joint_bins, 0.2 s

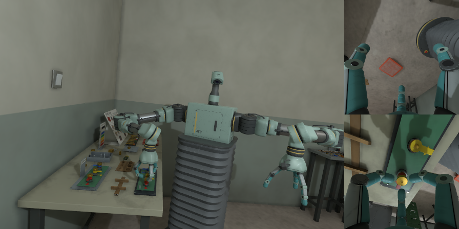R joints 73 45 -84 122 -140 112 111, 405 -189 50, 0 -1 -100, -34 94 -1, 35, tips 0 -25 132, 22 13 133, -22 13 132. L joints 74 90 -69 131 -125 114 -82, 301 422 150, 0 0 -100, 7 -100 0, 142, tips 0 82 147, 71 -41 147, -71 -41 147. Torso joints 343. Base. Camera 1195 286 488, -90 -43 -11, -44 89 11

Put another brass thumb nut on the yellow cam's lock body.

142 141 125 131 142 126 87 63 128 128 128 128 128 128 128 128 128 128 128 128 128 128 128 128 255 128 128 128 128 128 128 128 128 128 128 128 128 128
